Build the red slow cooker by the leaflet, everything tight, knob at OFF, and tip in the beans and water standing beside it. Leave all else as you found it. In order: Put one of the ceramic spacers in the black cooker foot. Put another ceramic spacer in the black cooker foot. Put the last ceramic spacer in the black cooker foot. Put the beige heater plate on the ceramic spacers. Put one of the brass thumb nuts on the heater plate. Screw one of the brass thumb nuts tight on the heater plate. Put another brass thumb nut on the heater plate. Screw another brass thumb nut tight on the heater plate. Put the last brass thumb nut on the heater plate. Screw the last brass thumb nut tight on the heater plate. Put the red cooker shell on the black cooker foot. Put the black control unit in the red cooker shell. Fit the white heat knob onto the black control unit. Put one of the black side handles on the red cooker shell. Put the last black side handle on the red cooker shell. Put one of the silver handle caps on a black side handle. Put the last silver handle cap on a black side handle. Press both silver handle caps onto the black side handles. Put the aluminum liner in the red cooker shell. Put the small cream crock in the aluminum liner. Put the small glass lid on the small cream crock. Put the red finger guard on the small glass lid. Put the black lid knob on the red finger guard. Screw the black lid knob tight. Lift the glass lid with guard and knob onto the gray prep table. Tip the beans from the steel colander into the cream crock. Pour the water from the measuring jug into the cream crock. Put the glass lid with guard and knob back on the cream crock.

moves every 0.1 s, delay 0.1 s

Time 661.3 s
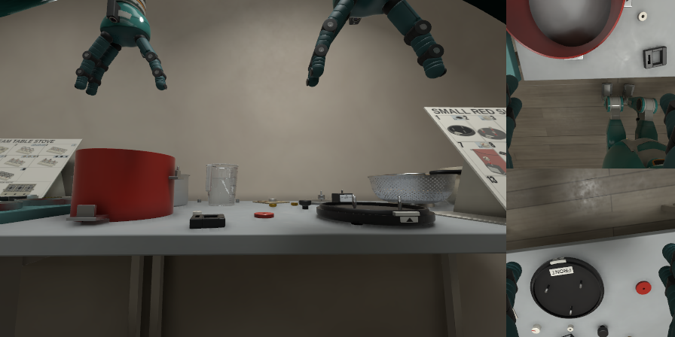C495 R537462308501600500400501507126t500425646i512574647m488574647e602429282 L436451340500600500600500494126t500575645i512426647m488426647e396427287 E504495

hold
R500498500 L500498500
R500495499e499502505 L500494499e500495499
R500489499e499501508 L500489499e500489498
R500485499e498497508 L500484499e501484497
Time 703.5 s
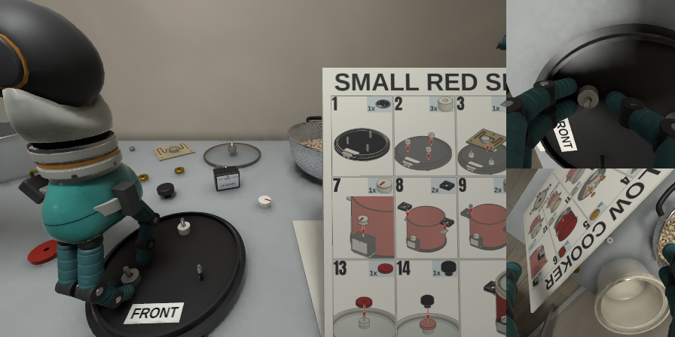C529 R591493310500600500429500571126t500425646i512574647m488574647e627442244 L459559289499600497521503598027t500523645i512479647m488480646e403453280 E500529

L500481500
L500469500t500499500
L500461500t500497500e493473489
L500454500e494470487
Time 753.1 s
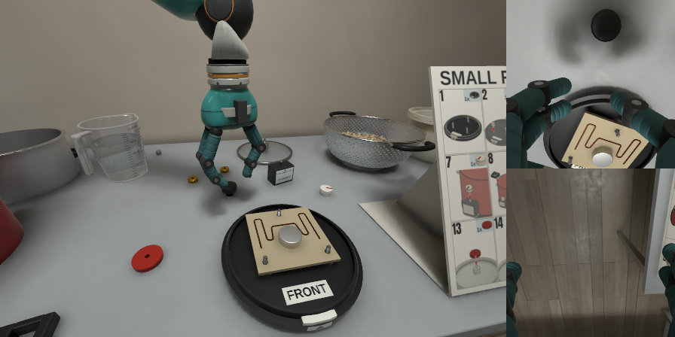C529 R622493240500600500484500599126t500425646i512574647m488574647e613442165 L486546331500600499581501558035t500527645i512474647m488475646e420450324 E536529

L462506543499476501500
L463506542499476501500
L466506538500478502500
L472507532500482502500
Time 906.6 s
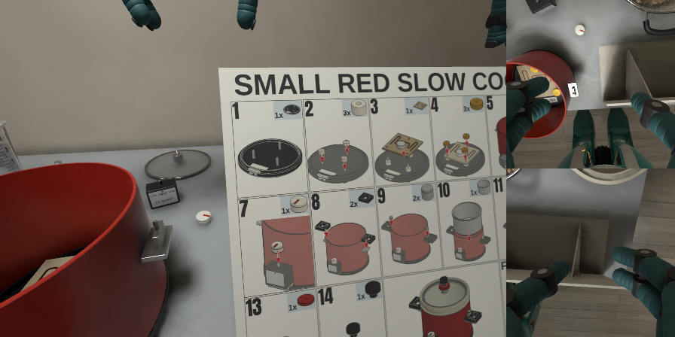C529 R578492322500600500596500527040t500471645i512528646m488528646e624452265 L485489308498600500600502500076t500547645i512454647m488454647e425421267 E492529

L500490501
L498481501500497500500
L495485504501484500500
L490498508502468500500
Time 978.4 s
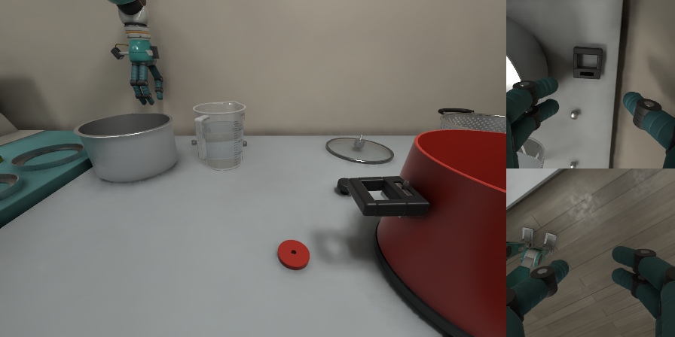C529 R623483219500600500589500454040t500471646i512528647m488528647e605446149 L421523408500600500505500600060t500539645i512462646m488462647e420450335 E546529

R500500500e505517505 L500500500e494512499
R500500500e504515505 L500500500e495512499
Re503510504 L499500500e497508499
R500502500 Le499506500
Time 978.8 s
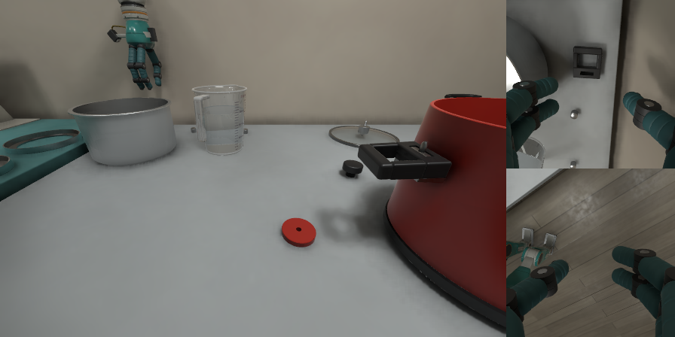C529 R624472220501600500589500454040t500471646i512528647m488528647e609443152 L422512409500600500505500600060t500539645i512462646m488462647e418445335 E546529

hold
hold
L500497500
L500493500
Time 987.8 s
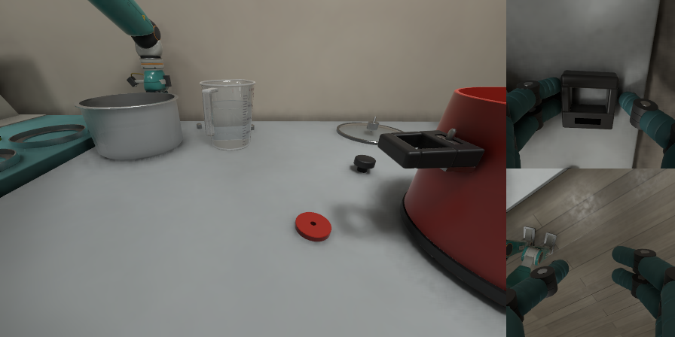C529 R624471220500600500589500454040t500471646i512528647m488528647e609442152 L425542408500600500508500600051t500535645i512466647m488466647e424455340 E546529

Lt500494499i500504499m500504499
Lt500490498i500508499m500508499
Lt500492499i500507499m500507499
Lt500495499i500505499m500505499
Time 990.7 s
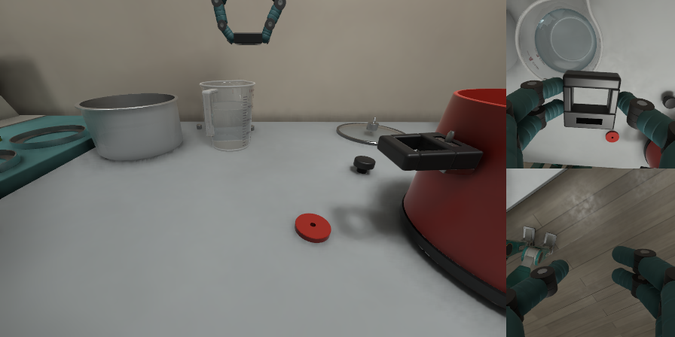C529 R624472220500600500589500454040t500471646i512528647m488528647e609442152 L499488359498600501600502496047t500533645i512469647m488468647e429434336 E546529

L549485466499529500500t500496500i500503500m500503500
L549485466499529500500t500494499i500504500m500504500
L550486467499528500500t500495499
L550486466499528500500t500497499i500503499m500503499e550488495
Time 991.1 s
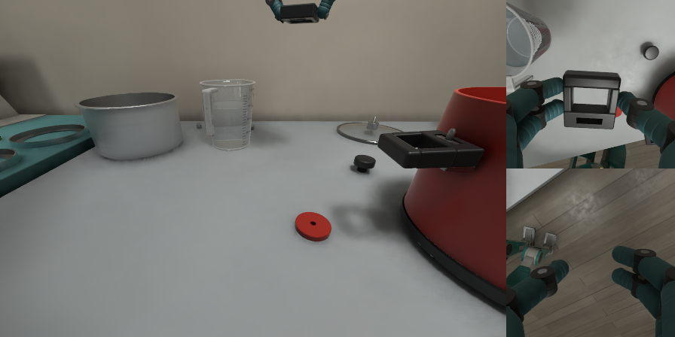C529 R624471220500600500589500454040t500471646i512528647m488528647e609442152 L520481344498600500589502454047t500532646i512469647m488468647e447428338 E546529

L550486466499529500500i500502499m500502499e551488491
L549485466499529500500t500498500e551491488
L549486467499529500500i500501500m500501500e552495485
L549486467500529500500t500496500i500503500m500503500e552496481
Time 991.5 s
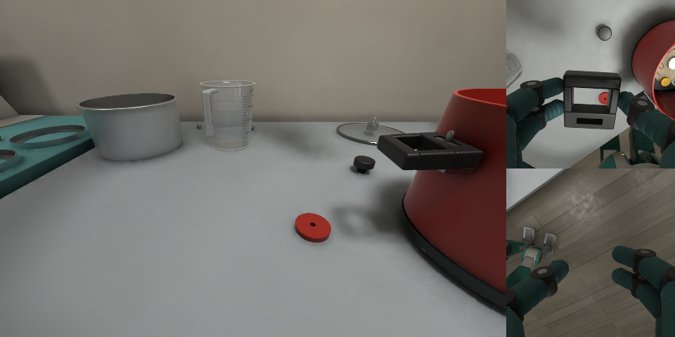C529 R624472220500600500589500454040t500471646i512528647m488528647e609442152 L544475328497600500558502418047t500533646i512469646m488468646e475423333 E546529

L545487469500526500500t500495499e547497479
L540488472499523500500t500496499e541498478
L529492480499517500500m500502500
L519495487500511500500t500498500i500502500
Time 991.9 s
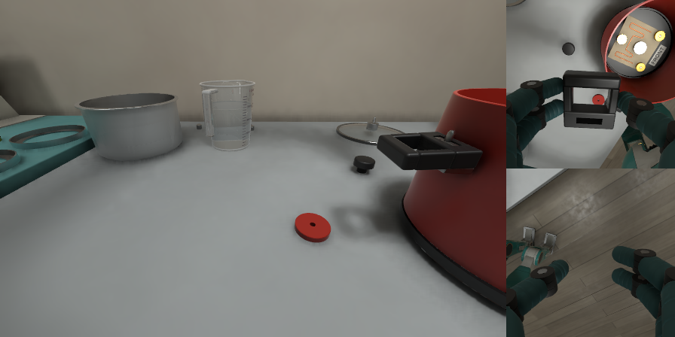C529 R624472220500600500589500454040t500471646i512528647m488528647e609442152 L561470316496600500527501404047t500532646i512468647m488468647e490423326 E546529

L510497494500506499500
Lt500499500
Li500501500m500501500
hold
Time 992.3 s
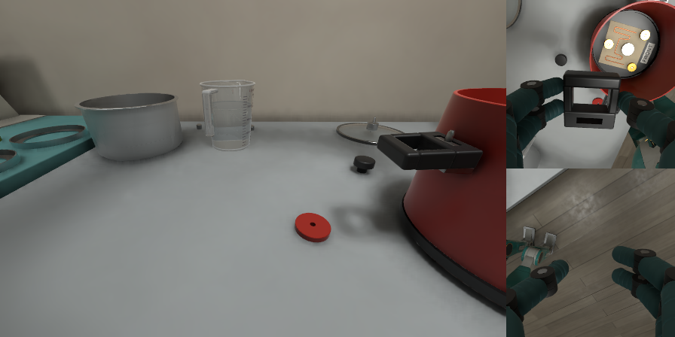C529 R624472220500600500589500454040t500471646i512528647m488528647e609442152 L567469313497600500516501401047t500533646i512468647m488468647e496423322 E546529

R500501500
L500502500
R500502500e499495499 Le500496499
Re498489497 L500502501e499491498
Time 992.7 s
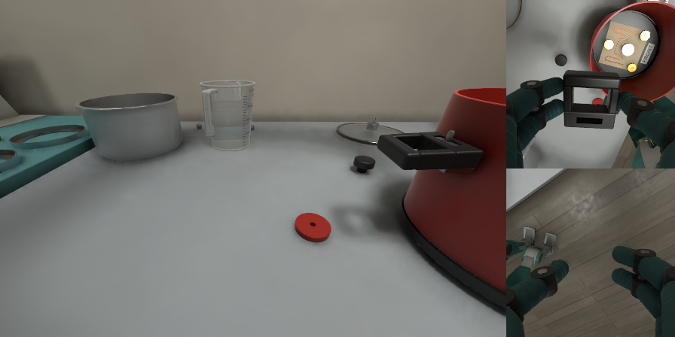C529 R624472220500600500589500454040t500471646i512528647m488528647e609442152 L566469313497600500517501401048t500533646i512468647m488468647e496423322 E546529

R500501500500500501500e496484496 Le498488496
Re496484496 Le499489495
Re496486497 L500505500e500491494
R501498500500500499500e494481496 Le498484490
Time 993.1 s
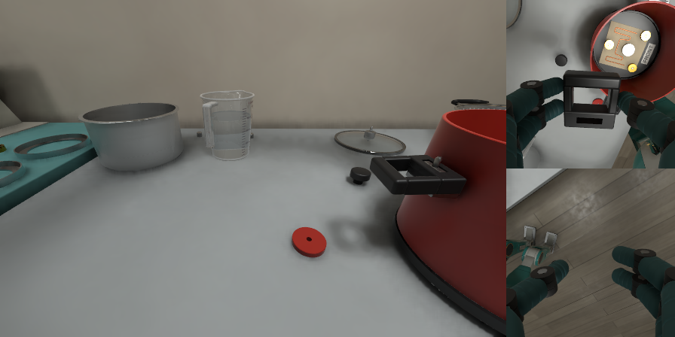C529 R623481219499600500589501454040t500471646i512528647m488528647e606444150 L566478312496600500517501401048t500533646i512468647m488468647e494425320 E546529

Re494483497 L500501500e499488489
R500502500e495488498 L499502500e499493491
R500500500e496491498 L500499500e499493492
R500499500e497495499 L500500500e499496495
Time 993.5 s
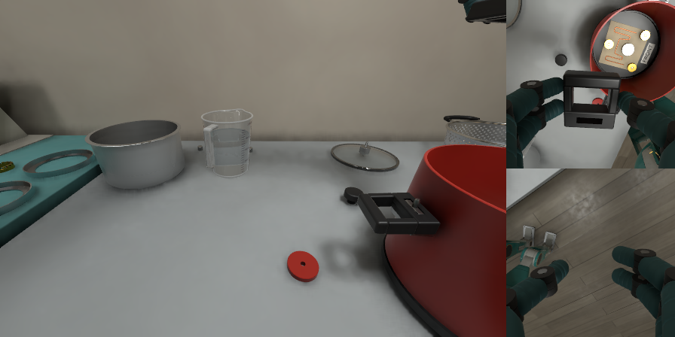C529 R623490219500600500589500454040t500471646i512528647m488528647e604449148 L565487312497600500517501401048t500533646i512468647m488468647e493432315 E546529

R500499500 L500500500
hold
hold
hold
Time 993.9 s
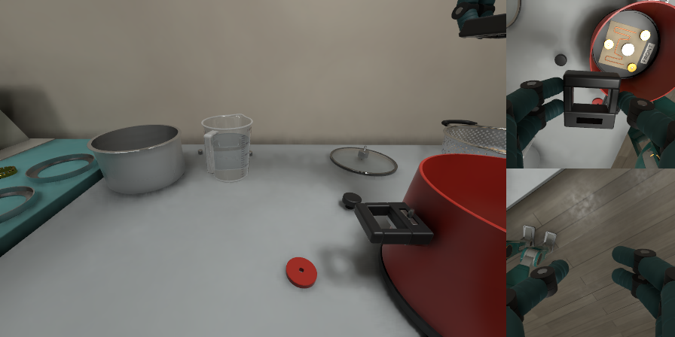C529 R623493219500600499589500454040t500471646i512528647m488528647e603450148 L565490312496600500517501401048t500533646i512468647m488468647e493434314 E546529

hold
B501499497
B504496485
B509490467
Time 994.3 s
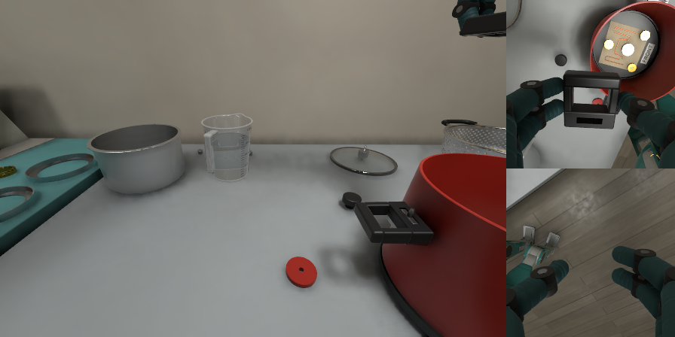C529 R623492219500600499589500454040t500471646i512528647m488528647e603450148 L565490312497600500517501401048t500533646i512468647m488468647e493433314 E546529

B513485451
B515482441
R502501499 B516482439
B515484444
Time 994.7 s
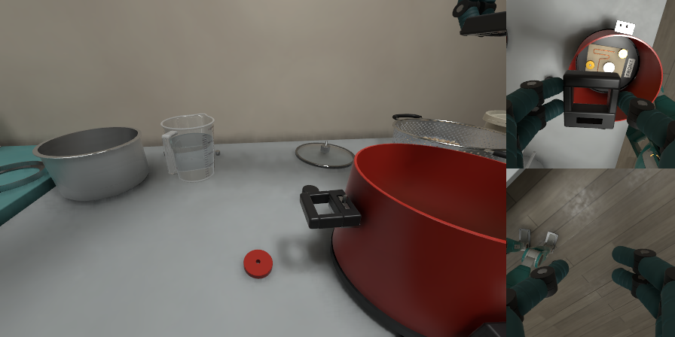C529 R623493218500600499589500454040t500471646i512528647m488528647e603450148 L565490311497600500516501401048t500533646i512468647m488468647e492433314 E546529

B511488457
B506493476
hold
hold
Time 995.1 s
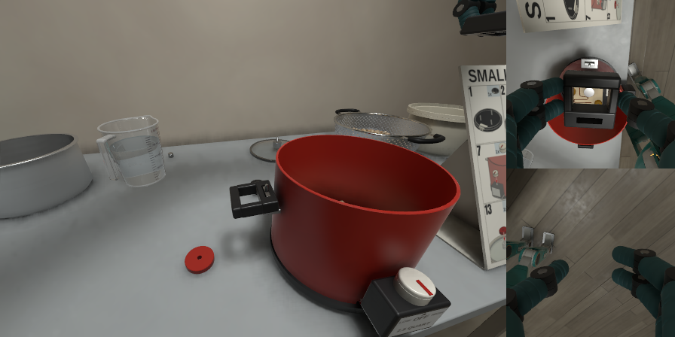C529 R623493219500600500589500454040t500471646i512528647m488528647e602450148 L565490311496600500517501401048t500533646i512468647m488468647e492433314 E546529

hold
hold
hold
L501508500
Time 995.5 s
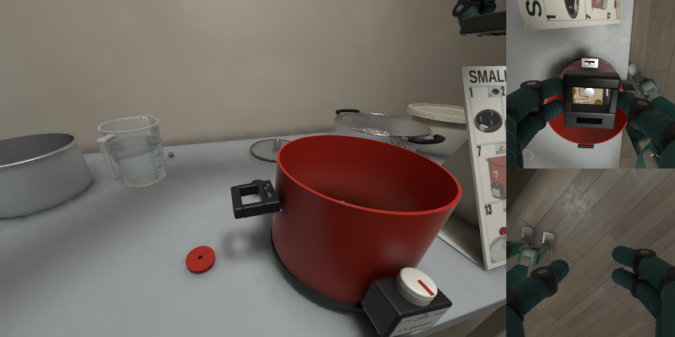C529 R623492219500600500589500454040t500471646i512528647m488528647e603450148 L565490312497600500517501401048t500533646i512468647m488468647e493433314 E546529

L499516500
L499527501
L500534501499499500500
L500542500
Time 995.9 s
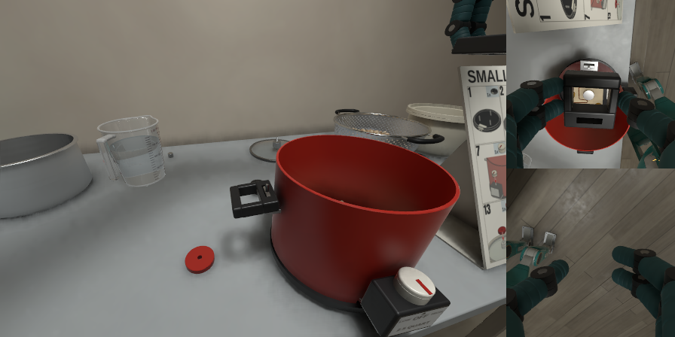C529 R623492219500600500589500454040t500471646i512528647m488528647e603450148 L565496312497600500517501401048t500533646i512468647m488468647e492436315 E546529

L500545500499499501500
L499542500
L500534501
L500526500
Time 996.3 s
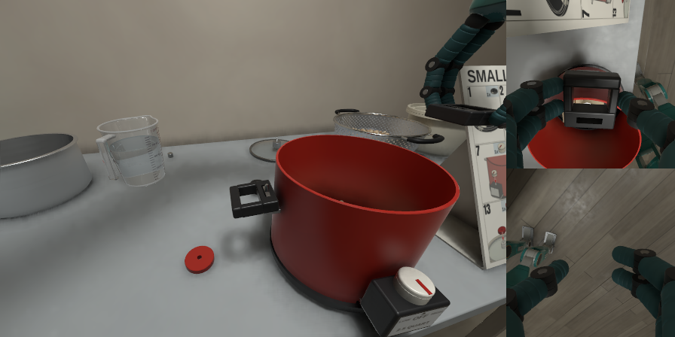C529 R623492219500600500589500454040t500471646i512528647m488528647e603450148 L565516312495600499518500402048t500533646i512468647m488468647e494447318 E546529

L500517500500499500500
L499509500
hold
hold
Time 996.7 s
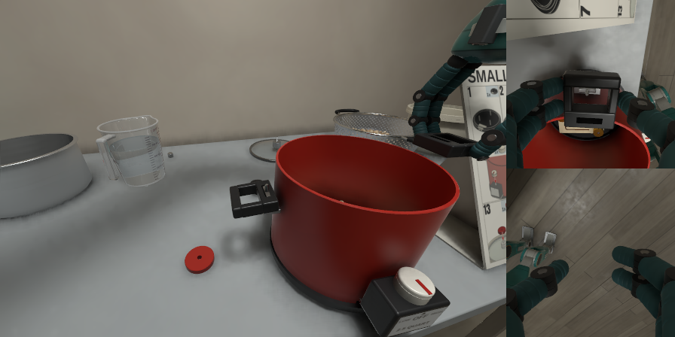C529 R623492219500600500589500454040t500471646i512528647m488528647e603450148 L565522312495600499519500402048t500533646i512468647m488468647e494450319 E546529

hold
L501505501
L501511502
L501514503
L501512503
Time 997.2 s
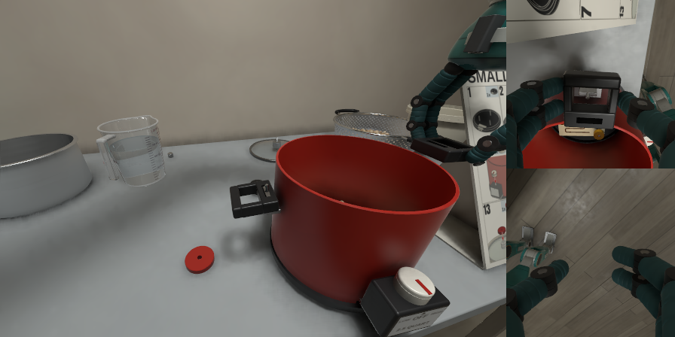C529 R623492218500600500589500454040t500471646i512528647m488528647e603450148 L565525312495600499519500402048t500533646i512468647m488468647e495451319 E546529

L501509501
L500507500
L500506499
L500507500e501500499
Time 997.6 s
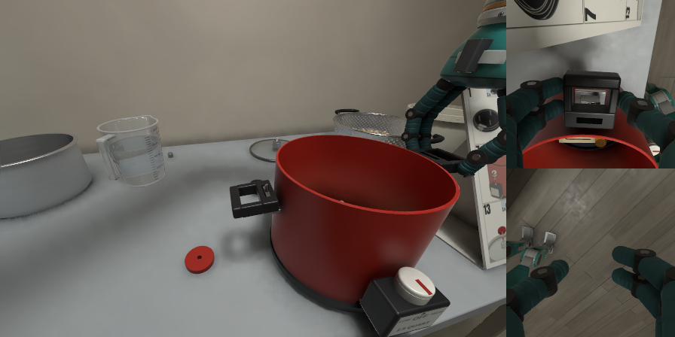C529 R623492219500600500589500454040t500471646i512528647m488528647e603450148 L565529313495600499519500402048t500533646i512468647m488468647e495454319 E546529

L500507500
L500506500
L500507500
L500508500
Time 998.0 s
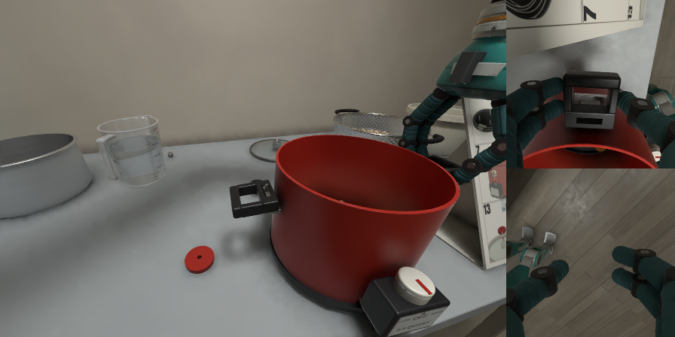C529 R623492219500600500589500454040t500471646i512528647m488528647e603450148 L565532313495600499519500402048t500533646i512468647m488468647e496454318 E546529

L500509500
L500508500
L500505500
hold
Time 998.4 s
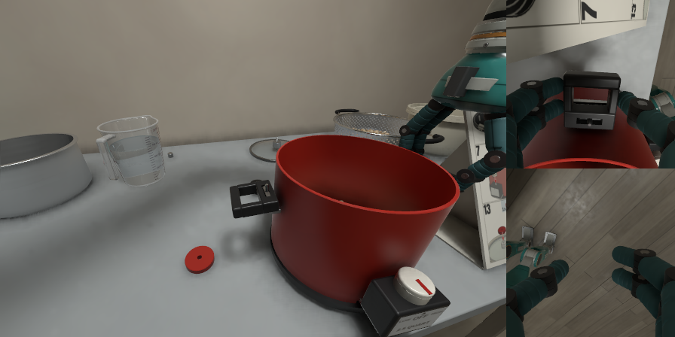C529 R623492219500600500589500454040t500471646i512528647m488528647e603450148 L565536313495600499518500402048t500533646i512468647m488468647e496456318 E546529

hold
Lt500499500
Li500501500m500501500
Lt500501500i500499500m500499500
Lt500502500i500497500m500497500
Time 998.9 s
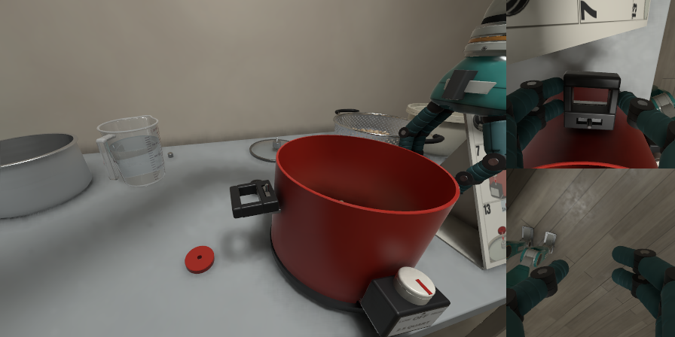C529 R623492218500600500589500454040t500471646i512528647m488528647e603450148 L565536313495600499518500402048t500533646i512468647m488468647e496456319 E546529

Lt500504500i500496500m500496500
Lt500505500i500495500m500495500
Li500496500m500496500
hold
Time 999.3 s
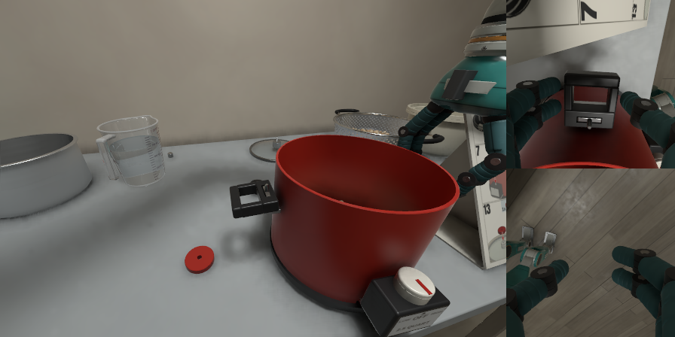C529 R623492218500600500589500454040t500471646i512528647m488528647e603450148 L565536313495600499519500402056t500537646i512464647m488464647e496456319 E546529

hold
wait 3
L500490500
L500478501t500495500i500504500m500504500
L499465501t500488500i500512500m500512500
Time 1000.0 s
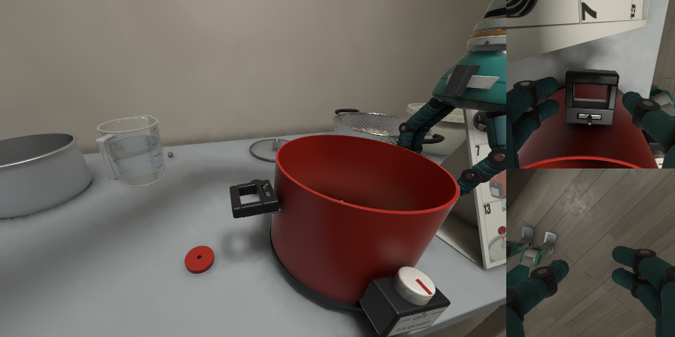C529 R623492219500600500589500454040t500471646i512528647m488528647e603450148 L565533313495600499519500402059t500539646i512462647m488462647e496456319 E546529

L495461503499499500500t500488500i500512500m500512500
L482464511500493500500t500488500i500513500m500513500
L469474519500487500500t500494499i500504499m500504499
L458485527500485500500t500485495i500511497m500511497
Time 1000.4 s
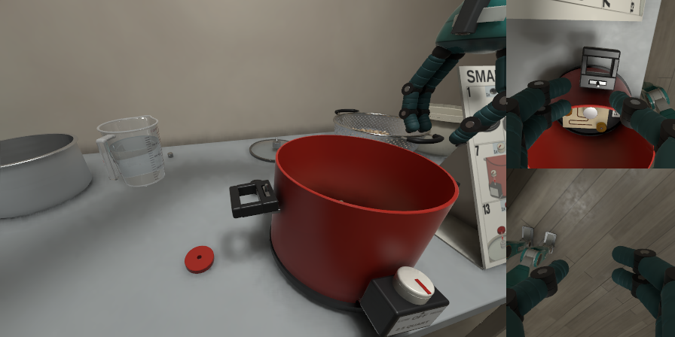C529 R623493218500600500589500454040t500471646i512528647m488528647e603450148 L558517317496600499528500404031t500524646i512476647m488476647e487445323 E546529

L450495531500484500500t500495499i500504499m500504499e451487521
L447500533501483500500t500489497i500510498m500510498
L447501533501483500500t500505502i500498501m500498501
L448503533500483501500t500506502
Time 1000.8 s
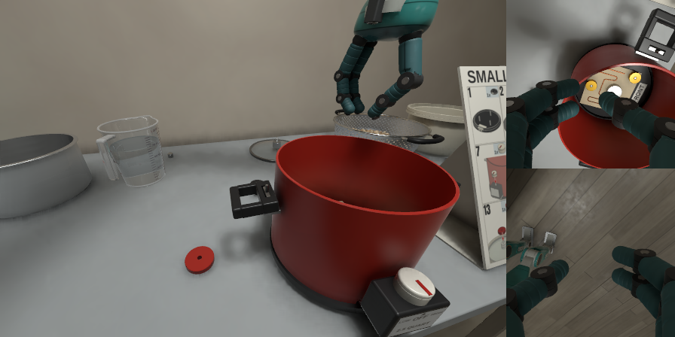C529 R623492218500600500589500454040t500471646i512528647m488528647e603450148 L539516329497600499548501412014t500515643i512483645m488483645e471442329 E546529

L448503533500483501500
L448503533500484500500m500498501
L448503533501484500500e452497501
L448503533501483500500
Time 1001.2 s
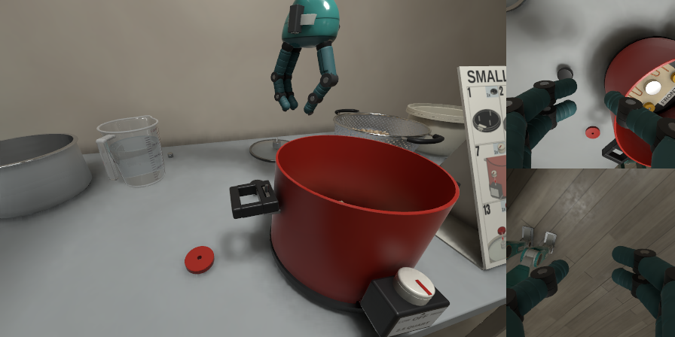C529 R623493219500600500589500454040t500471646i512528647m488528647e603450148 L516517343498600499568501426025t500522645i512479646m488479646e449442334 E546529

L449503532500483500500
L448504533500483500500
L448504533501483500500
L448503533501483500500
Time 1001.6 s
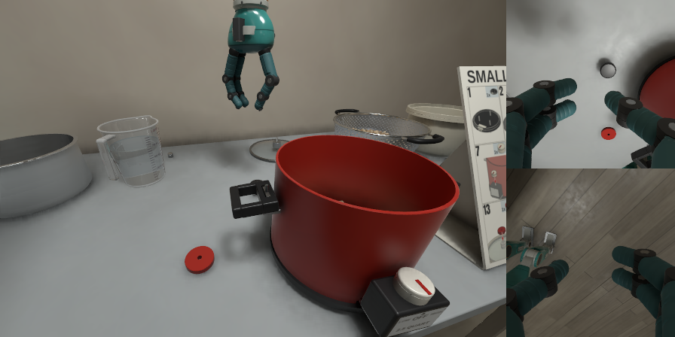C529 R623493218500600500589500454040t500471646i512528647m488528647e603450148 L494519357499600499584501446026t500522645i512479646m488479647e429442332 E546529

L448503533500483500500
L448503533500484500500
L448504533500484500500e478501492
L448504534501483500500e482501492
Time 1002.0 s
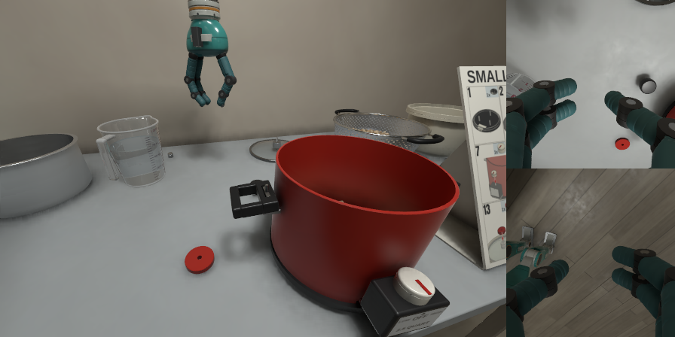C529 R623493218500600500589500454040t500471646i512528647m488528647e603450148 L471520371499600499595500468026t500522645i512479646m488479647e415444329 E546529

L450503534501483500500e486502494
L448505533500484501500
L451506532500484500500
L457515527501484500500
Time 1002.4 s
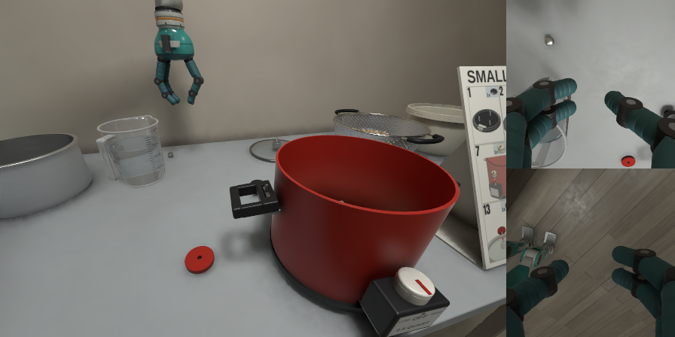C529 R623492218500600500589500454040t500471646i512528647m488528647e603450148 L449522385499600499600501492026t500522645i512479646m488479647e409445326 E546529

L467526522501484500500
L479541514501484500500
L488553508500484500500
L493554504500485500500
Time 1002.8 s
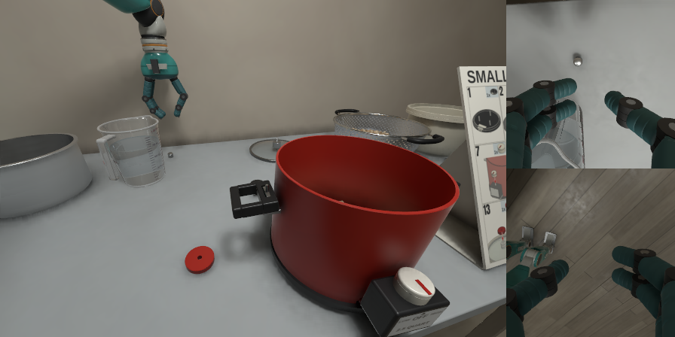C529 R623493219500600500589500454040t500471646i512528647m488528647e603450148 L436535393500600499599500516026t500522645i512479646m488479647e411450328 E546529

L495548503501487500500e514518509
L497536502501491500500
L499524501
L500513500
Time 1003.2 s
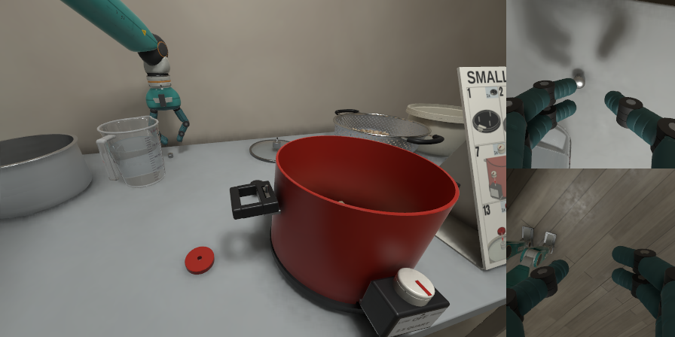C529 R623493218500600500589500454040t500471646i512528647m488528647e603450148 L434554394500600499595500532026t500522645i512479646m488479647e416458332 E546529

hold
hold
hold
L496507498501499500500
L492515496
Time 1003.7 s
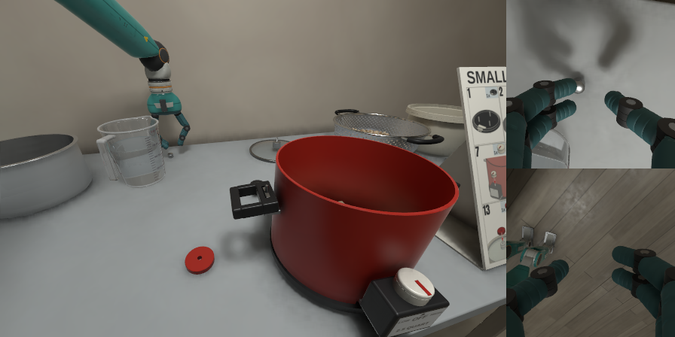C529 R623493218500600500589500454040t500471646i512528647m488528647e603450148 L434556394500600500595500532026t500522645i512479646m488479647e417460332 E546529

L493519496500499500500
L498518499
L500513500
L500507500
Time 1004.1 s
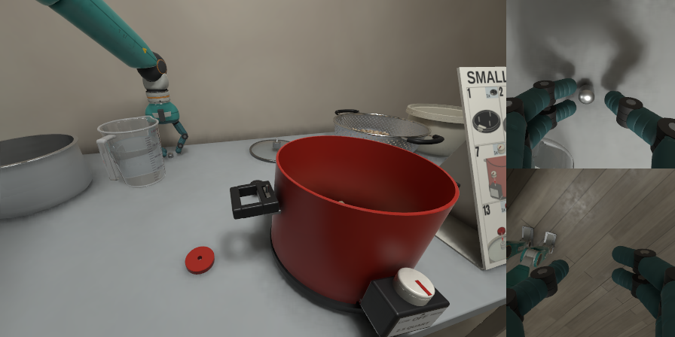C529 R623493219500600500589500454040t500471646i512528647m488528647e603450148 L432563393500600500594500533026t500522645i512479646m488479647e417463333 E546529

hold
hold
hold
L500500500i500499501
L500498500t500496500i500503501m500504500
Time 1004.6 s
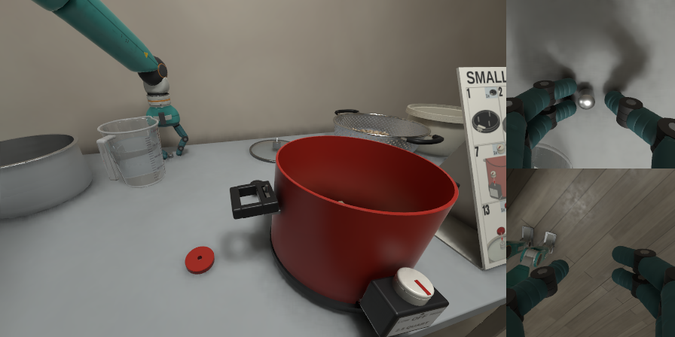C529 R623493218500600500589500454040t500471646i512528647m488528647e603450148 L432564393500600500594500533026t500522645i512479646m488479646e418464333 E546529

Lt500495500i500504500
Lt500495500i500505500m500505500
Lt500495500i500506500m500505500
Lt500495500i500505500m500505500
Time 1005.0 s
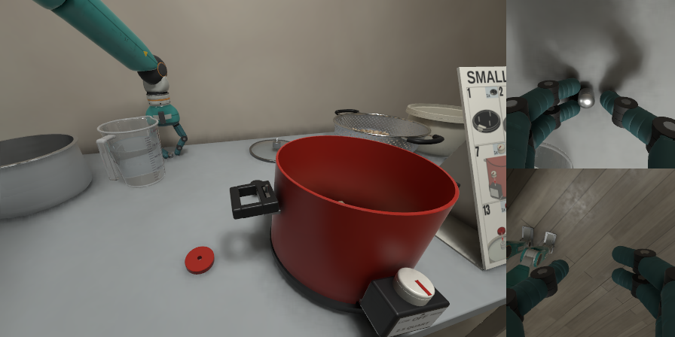C529 R623493219500600500589500454040t500471646i512528647m488528647e603450148 L432564393500600500594500533017t500517645i512483647m488483646e418464333 E546529

Lt500496499i500503499m500503499
Lt500488496i500509497m500509497
Lt500486494i500511496m500511496
Lt500491496i500507498m500509497
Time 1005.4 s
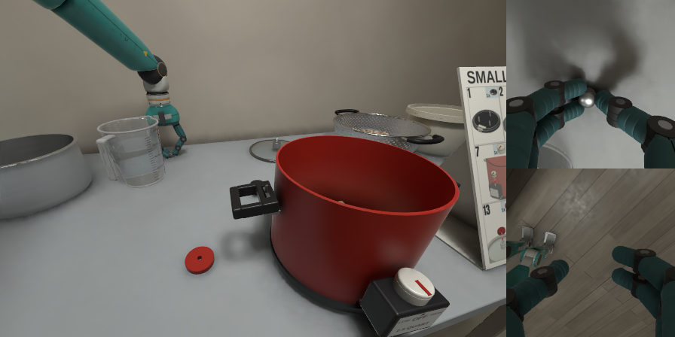C529 R623493218500600500589500454040t500471646i512528647m488528647e603450148 L432564393500600500594500533005t500511644i512490645m488487646e417464333 E546529

Lt500493497
Lt500495498i500503499m500507498
Lt500496498i500502499
Lt500496499m500506498
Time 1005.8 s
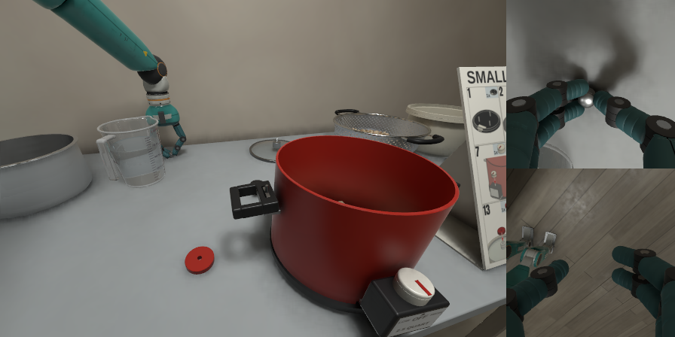C529 R623493218500600500589500454040t500471646i512528647m488528647e603450148 L432564393500600500594500533005t500511645i512490646m488487646e417464333 E546529

L500498500t500497499i500501500m500505498
L500490500t500497499
L500479500t500497499i500500501m500504499
L501465499500503500500t500498499i500501500m500503499
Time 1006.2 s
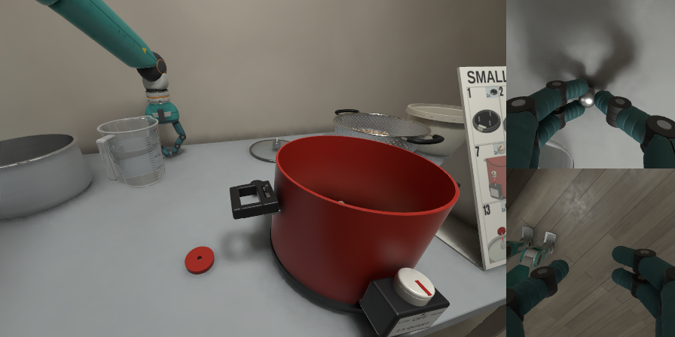C529 R623493218500600500589500454040t500471646i512528647m488528647e603450148 L432561393500600500594500533006t500512645i512489646m488487646e417462332 E546529

L503454498500508501500i500500499m500502499
L505446497500513502500
L507443495499517502500t500498499
L511447493499519502500t500497499i500501500m500505499
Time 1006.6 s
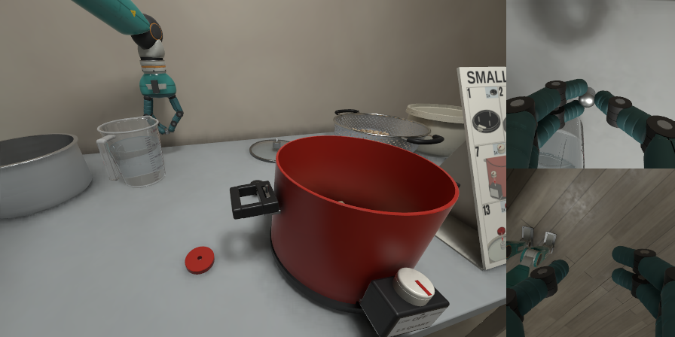C529 R623493218500600500589500454040t500471646i512528647m488528647e603450148 L433540392499600501598501520007t500512645i512489646m488487646e411453329 E546529

L516454490499520502500t500494498i500504499m500507498
L527469483498519502500t500492497i500506498m500509497
L538481476498519502500i500505498m500508497
L546490472498519502500t500495498i500503499m500505498e508493503
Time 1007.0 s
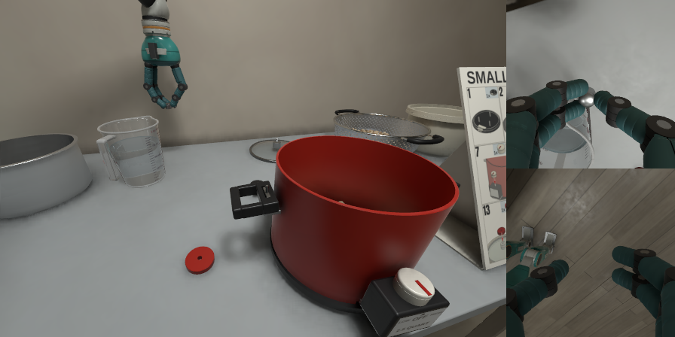C529 R623493218500600500589500454040t500471646i512528647m488528647e603450148 L443524387496600500600504491005t500511645i512490645m488488646e407447325 E546529

L550494469498520502500t500498499i500501500m500504499e513492505
L552495468498520502500i500500501m500503499
L551497468498520502500t500499500
L551494469498520502500
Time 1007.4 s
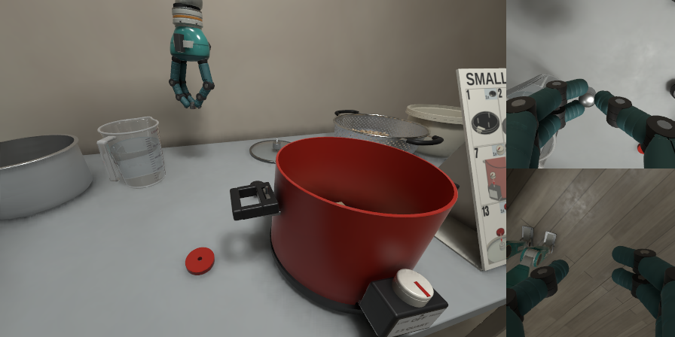C529 R623493218500600499589500454040t500471646i512528647m488528647e603450148 L467521372492600499591507459007t500512645i512489646m488487647e415444328 E546529

L551495468497521502500i500501499
L551495468497521502500i500500499m500503499e534494509
L551495468497520501500t500499499m500502499e537493508
L551495469497520501500i500499500
